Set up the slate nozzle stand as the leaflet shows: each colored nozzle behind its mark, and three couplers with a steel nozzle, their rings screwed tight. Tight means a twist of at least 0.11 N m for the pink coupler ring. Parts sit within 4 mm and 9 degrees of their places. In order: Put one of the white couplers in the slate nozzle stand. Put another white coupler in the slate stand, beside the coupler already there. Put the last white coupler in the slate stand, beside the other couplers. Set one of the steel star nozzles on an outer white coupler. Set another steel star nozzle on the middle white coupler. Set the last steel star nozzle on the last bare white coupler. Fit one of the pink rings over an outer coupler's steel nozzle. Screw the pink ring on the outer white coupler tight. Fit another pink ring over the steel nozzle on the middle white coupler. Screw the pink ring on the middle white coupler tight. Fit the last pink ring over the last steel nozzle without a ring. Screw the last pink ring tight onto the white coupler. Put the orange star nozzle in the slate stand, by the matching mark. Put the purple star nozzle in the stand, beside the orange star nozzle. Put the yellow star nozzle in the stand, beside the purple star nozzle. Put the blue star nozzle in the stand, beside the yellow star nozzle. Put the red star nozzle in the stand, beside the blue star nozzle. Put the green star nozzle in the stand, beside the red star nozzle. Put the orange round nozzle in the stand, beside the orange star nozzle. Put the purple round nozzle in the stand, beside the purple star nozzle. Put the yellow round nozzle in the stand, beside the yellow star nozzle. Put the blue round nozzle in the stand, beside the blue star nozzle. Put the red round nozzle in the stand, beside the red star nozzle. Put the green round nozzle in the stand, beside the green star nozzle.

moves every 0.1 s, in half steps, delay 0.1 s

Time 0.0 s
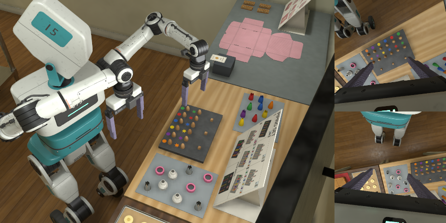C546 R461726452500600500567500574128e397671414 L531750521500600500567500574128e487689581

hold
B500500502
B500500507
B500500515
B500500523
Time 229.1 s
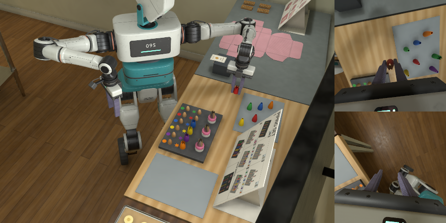C546 R439764511500600500447500585057e368696536 L590779560501600500591499458026e610723631

L411500450
L409500450499498502500e498466408
L411500450
L411500450499498502500
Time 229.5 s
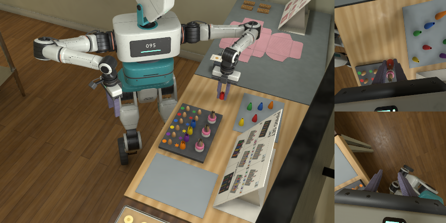C546 R439764511500600500447500585057e368696536 L570779549501600500592500460026e611716611

L411504450499498502500
L414514454e470478409
L422524456497498501500e464484415
L438534464
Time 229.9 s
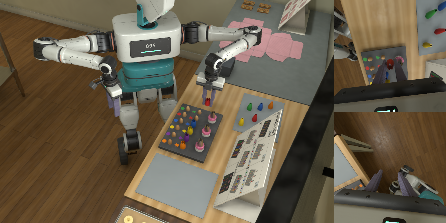C546 R439764511500600500447500585057e368696536 L550780538501600501592500461026e605710588

L457542477
L477540486
L490530492
L497522497
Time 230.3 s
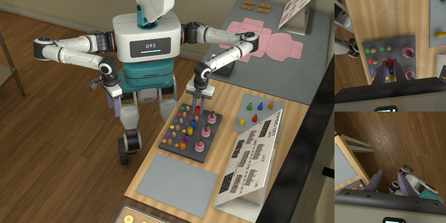C546 R439764511500600500447500585057e368696536 L540789532501600500592500462026e599711576

L500514500
L500508500
hold
hold
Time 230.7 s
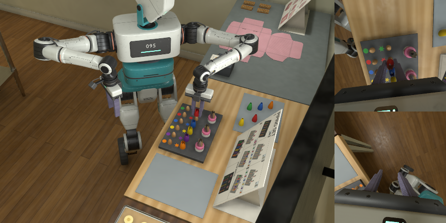C546 R439764511500600500447500585057e368696536 L539792532500600500592500462026e599713575

hold
L502514501
L502530501
L502534501
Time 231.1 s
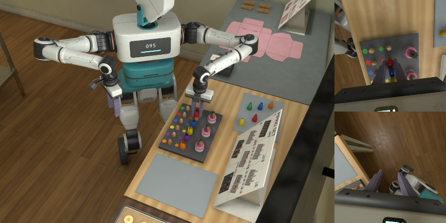C546 R439764511500600500447500585057e368696536 L539794532500600500592500462026e599713575

L499528502
L500520500
L500514500
L500508500
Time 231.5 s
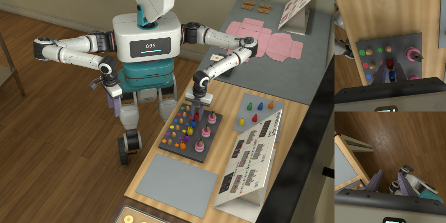C546 R439764511500600500447500585057e368696536 L540800532500600500592500462026e599716575

hold
hold
L500500500500500500516
hold
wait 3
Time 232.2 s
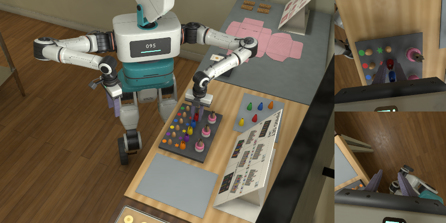C546 R439764511500600500447500585057e368696536 L540801532500600500592500462031e599717575

hold
L500490500
L500472500e501480504
L504446499
